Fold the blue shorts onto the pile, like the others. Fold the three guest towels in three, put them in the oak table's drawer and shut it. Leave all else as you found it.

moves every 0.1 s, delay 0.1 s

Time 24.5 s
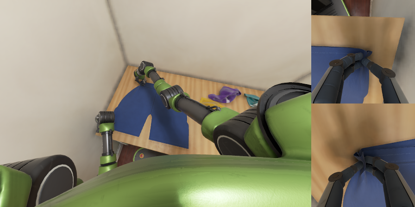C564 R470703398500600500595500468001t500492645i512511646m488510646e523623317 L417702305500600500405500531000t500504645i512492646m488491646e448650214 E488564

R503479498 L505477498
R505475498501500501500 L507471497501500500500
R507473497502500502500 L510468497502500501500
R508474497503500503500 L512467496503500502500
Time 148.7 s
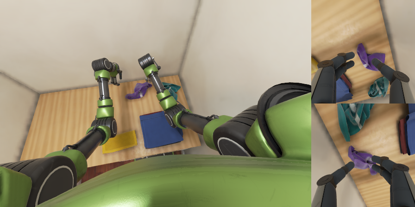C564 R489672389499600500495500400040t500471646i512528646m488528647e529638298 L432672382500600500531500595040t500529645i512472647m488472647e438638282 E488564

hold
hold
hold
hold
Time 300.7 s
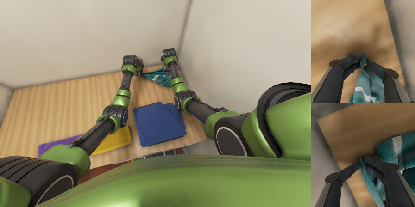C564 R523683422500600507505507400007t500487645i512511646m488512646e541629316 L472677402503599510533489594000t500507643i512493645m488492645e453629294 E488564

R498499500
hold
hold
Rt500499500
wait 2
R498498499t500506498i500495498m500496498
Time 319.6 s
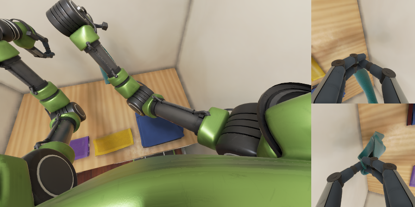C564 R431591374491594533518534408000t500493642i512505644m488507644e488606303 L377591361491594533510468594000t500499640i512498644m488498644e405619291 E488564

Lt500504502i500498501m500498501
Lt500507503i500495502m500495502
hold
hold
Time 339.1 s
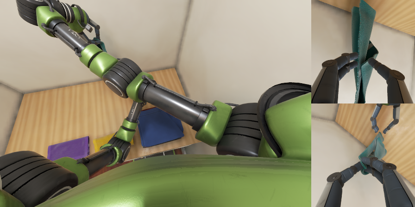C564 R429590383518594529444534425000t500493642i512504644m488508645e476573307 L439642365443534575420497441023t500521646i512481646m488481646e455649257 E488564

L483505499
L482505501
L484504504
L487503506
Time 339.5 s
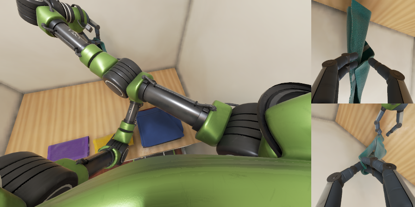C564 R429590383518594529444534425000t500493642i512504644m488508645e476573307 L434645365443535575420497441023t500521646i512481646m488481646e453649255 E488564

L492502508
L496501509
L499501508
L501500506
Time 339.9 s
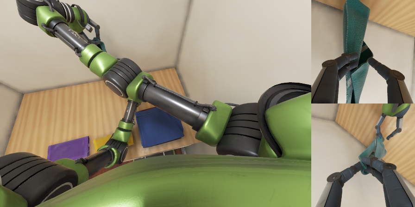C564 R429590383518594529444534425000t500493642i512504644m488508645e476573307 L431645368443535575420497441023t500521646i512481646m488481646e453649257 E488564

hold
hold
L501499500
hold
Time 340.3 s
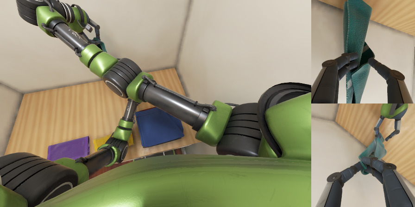C564 R429590383518594529444534425000t500493642i512504644m488508645e476573307 L431646369443535575420497441023t500521646i512481646m488481646e453649258 E488564

hold
hold
hold
hold
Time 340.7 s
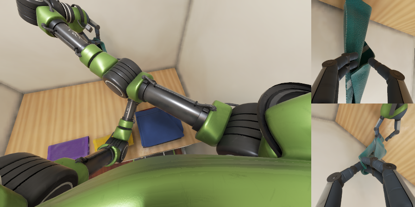C564 R429590383518594529444534425000t500493642i512504644m488508645e476573307 L431646369443535575420497441023t500521646i512481646m488481646e453649258 E488564

hold
hold
L502500500
L502500501
L502501503
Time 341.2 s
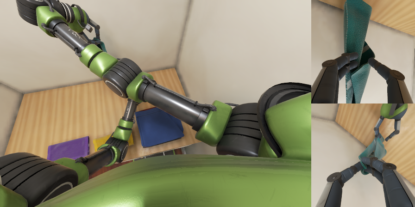C564 R429590383518594529444534425000t500493642i512504644m488508645e476573307 L431646370443535575420497441023t500521646i512481646m488481646e453649258 E488564

L502501505
L501500506
L500498507
L499494506
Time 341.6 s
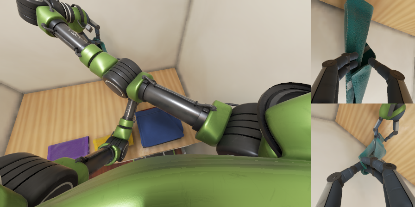C564 R429590383518594529444534425000t500493642i512504644m488508645e476573307 L431646371443535575420497441023t500521646i512481646m488481646e453648260 E488564

L499491506
L499488505
L499487505
L499487504
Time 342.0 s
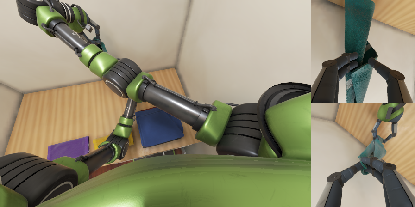C564 R429590383518594529444534425000t500493642i512504644m488508645e476573307 L430644373443535575420497441023t500521646i512481646m488481646e454647262 E488564

L499487505
L499487505
L499488505
L499489504
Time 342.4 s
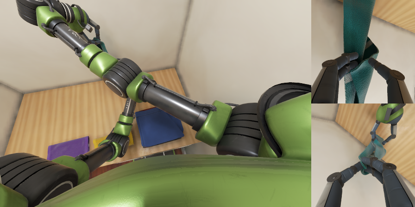C564 R429590383518594529444534425000t500493642i512504644m488508645e476573307 L429641375443535575420497441023t500521646i512481646m488481646e454647264 E488564

L499491503
L500493502
L500495501
hold
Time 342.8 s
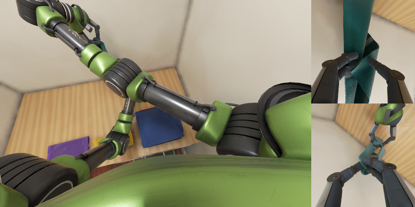C564 R429590383518594529444534425000t500493642i512504644m488508645e476573307 L429638376443535575420497441023t500521646i512481646m488481646e454646266 E488564

hold
hold
hold
hold
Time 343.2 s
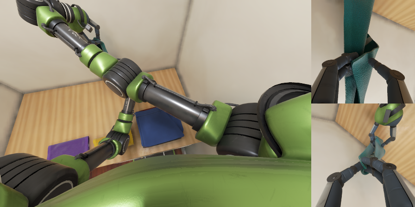C564 R429590383518594529444534425000t500493642i512504644m488508645e476573307 L429637377443535575420497441023t500521646i512481646m488481646e454646266 E488564

hold
hold
hold
hold
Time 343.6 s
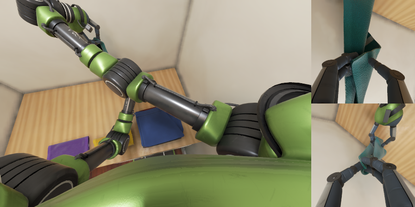C564 R429590383518594529444534425000t500493642i512504644m488508645e476573307 L429637377443535575420497441023t500521646i512481646m488481646e454646266 E488564

hold
hold
hold
hold
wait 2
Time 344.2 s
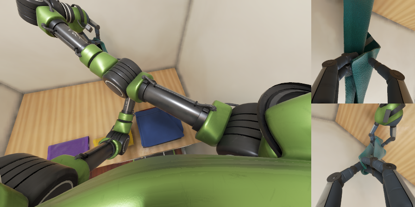C564 R429590383518594529444534425000t500493642i512504644m488508645e476573307 L429637377443535575420497441023t500521646i512481646m488481646e454646266 E488564

hold
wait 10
L503498499t500497500i500501501m500501501
L505497499t500495500i500504501m500504501
L506496498t500495500
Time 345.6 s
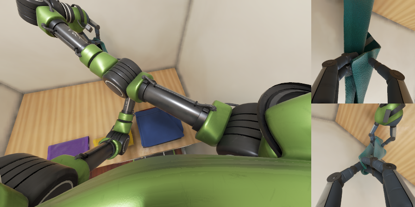C564 R429590383518594529444534425000t500493642i512504644m488508645e476573307 L429637377443535575420497441023t500520646i512480646m488480646e454646266 E488564

L506496498t500495500i500506500m500506500
L505497498t500495500i500506500m500506500
L504497498t500495500i500506500m500506500
Lt500495500i500506500m500506500
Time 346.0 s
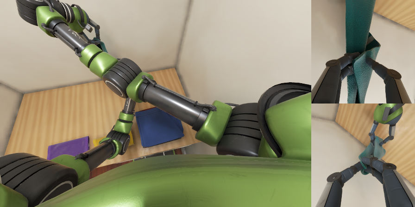C564 R429590383518594529444534425000t500493642i512504644m488508645e476573307 L430636376443534575420497441009t500513646i512487647m488487647e455646266 E488564

Lt500494500i500506500m500506500
L502499499t500494500i500506500m500506500
Lt500494499i500507499m500507499
Lt500497499i500508499m500508499
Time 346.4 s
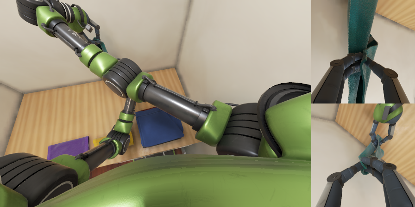C564 R429590383518594529444534425000t500493642i512504644m488508645e476573307 L431636376443535575420497441001t500510647i512491648m488491648e455646266 E488564

Lt500490496i500508497m500508497
Lt500478489i500517492m500517492
Lt500468481i500525486m500524486
Lt500466478i500527484m500527484
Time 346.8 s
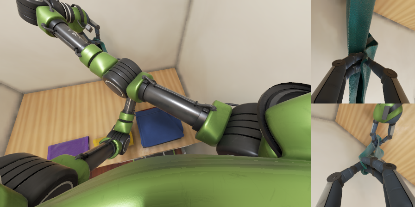C564 R429590383518594529444534425000t500493642i512504644m488508645e476573307 L431636376443535575420497441000t500510647i512493648m488493648e455646266 E488564

hold
Li500526485m500526485
hold
hold
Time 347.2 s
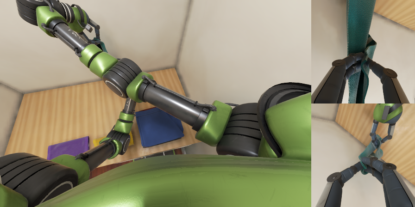C564 R429590383518594529444534425000t500493642i512504644m488508645e476573307 L431636376443535575420497441000t500509647i512494648m488494648e455646266 E488564

hold
hold
hold
hold
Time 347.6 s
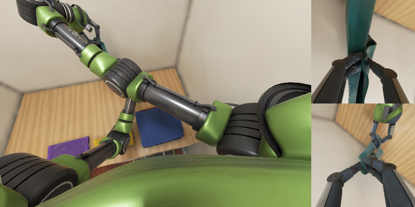C564 R429590383518594529444534425000t500493642i512504644m488508645e476573307 L431636376443535575420497441000t500509647i512494648m488494648e455646266 E488564

hold
hold
hold
hold
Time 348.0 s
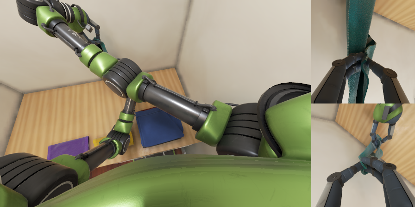C564 R429590383518594529444534425000t500493642i512504644m488508645e476573307 L431636376443535575420497441000t500509647i512494648m488494648e455646266 E488564

hold
hold
hold
hold
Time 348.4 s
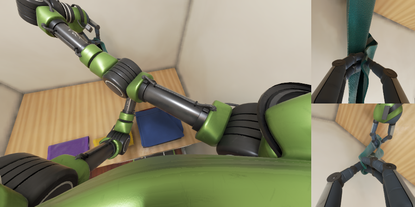C564 R429590383518594529444534425000t500493642i512504644m488508645e476573307 L431636376443535575420497441000t500509647i512494648m488494648e455646266 E488564

hold
L500499498500501500500
L500499496500502500500
L498499493500505500500
R502499498500499500500 L496499490500508500500
R503499498500498500500 L492498487499512499500
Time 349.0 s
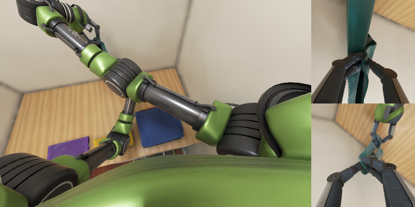C564 R429590383518594529444534425000t500493642i512504644m488508645e476573307 L430636375446535576418497443000t500509647i512494648m488494648e454647263 E488564

R503499497500497500500 L489497484499514499500
R503499497500497500500 L487496482499516499500
R503499497500497500500 L486496483499517500500
R504499497500497500500 L485495484499517500500
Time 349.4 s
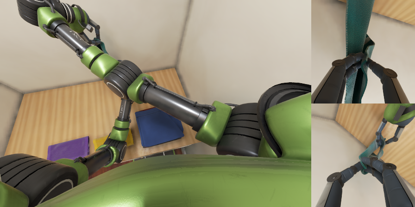C564 R429590383518594530445534424000t500493642i512504644m488508645e476575307 L427636372456536582411497454000t500509647i512494648m488494648e451649256 E488564

R504499497500496500500 L483494486499517500500
R504499497500495500500 L481493488497516502500
R505499497500494500500 L479492491494515504500
R505499496500493500500 L477490492492513506500
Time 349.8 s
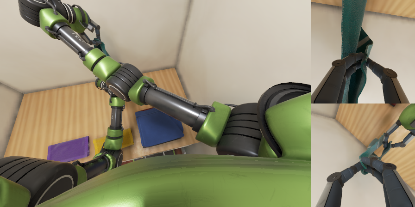C564 R430590382516594530449534421000t500493642i512504644m488508645e477580307 L421634367474538589404496474000t500509646i512493648m488494648e446652245 E488564

R506499496501492500500 L475489493491512507500
R506499495501491500500 L473486493491512507500
R506499495500490500500 L472485494490512508500
R506499494500490500500 L472483494490512508500
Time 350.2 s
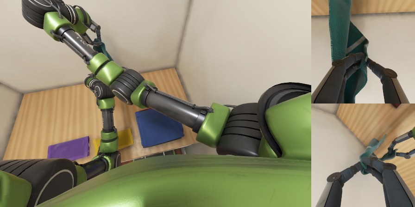C564 R431590381514594532457535417000t500493642i512504644m488508645e479586306 L413631365484546587401488488000t500508646i512493648m488494648e445652245 E488564

R506499494500491500500 L473482494490512508500
R507499494500491500500 L474482494490512508500
R506499494500491500500 L476481494490511508500
R505499494500490500500 L478481495490511508500
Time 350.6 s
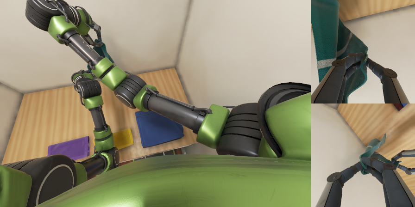C564 R432590380510594533465534413000t500494642i512504644m488508645e481592305 L405626364491554584402479503000t500508646i512493648m488494648e442651249 E488564

R505499494500490500500 L480481495489510508500
R504499494500490500500 L482480496488509509500
R504499494500490500500 L483479497487509509500
R504500495500490500500 L484478497487509509500t500468480
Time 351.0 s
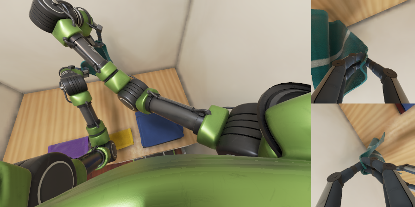C564 R433590378507594534475534409000t500494642i512504644m488507645e482596304 L398621363494563577406471517000t500508646i512493648m488494648e437649258 E488564

R504500495500490500500 L484478497487509508500
R504500495500490500500 L486477497487509508500
R504500494500490500500 L486476497487509508500
R504499494501490500500 L488475497487509508500
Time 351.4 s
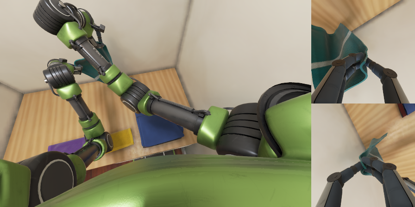C564 R434590377503594534485534407000t500494642i512504644m488507645e484600303 L393614362496573568411467530000t500508646i512493648m488494648e431644268 E488564

R504500494500489500500 L489475498487509508500
R504500495500489500500 L491474498487509507500
R503499495500489500500 L492474498487508507500
R503499495500489500500 L493473497486508506500
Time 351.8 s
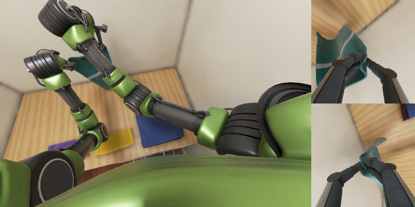C564 R434590375499594535496534406000t500494642i512504644m488507645e486604303 L389607361495582557417465544000t500508646i512493648m488494648e425638278 E488564

R503499495500488501500 L493472498486508506500
R503499495500488501500 L494471498486508506500
R503500495500488500500 L495471498486508506500
R502500495500490500500 L496474498488507506500
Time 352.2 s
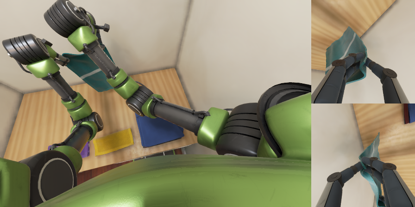C564 R435591374495594534507534406000t500494642i512504644m488507645e488606303 L386600360494589546423467555000t500508646i512493648m488494648e421631287 E488564

R502499496500492500500 L497477499489506505500
R502499497500494500500 L499483499492504504500
R502499497500496500500 L500488499495503502500
L501493499
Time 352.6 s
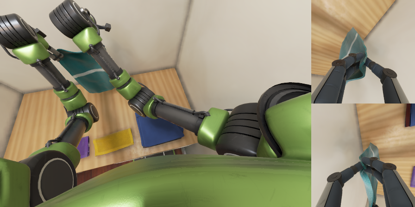C564 R435591373492594533516534408000t500494642i512504644m488507645e489608303 L385593360492594534429470564000t500507646i512493648m488494648e418623295 E488564

L501496499499501501500
hold
hold
hold
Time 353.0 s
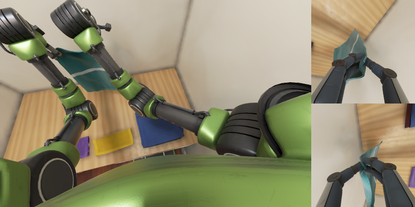C564 R435591373491594533517534408000t500494642i512504644m488507645e489608303 L385592360491594533430471565000t500507646i512493648m488494648e417622296 E488564

hold
hold
hold
hold
